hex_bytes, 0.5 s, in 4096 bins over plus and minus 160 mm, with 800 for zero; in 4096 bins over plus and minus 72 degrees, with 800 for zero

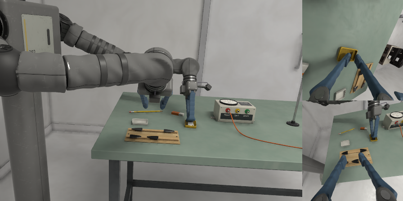R 23 253 808, 2 63 77, 100 0 -3, 42. L 196 382 1020, 2 85 -53, 4 -53 -85, 14. Camera 416, 1 29 96, 100 -5 0

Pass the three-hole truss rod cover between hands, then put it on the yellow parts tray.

800800800800800800A937F976B7A2800800800E31
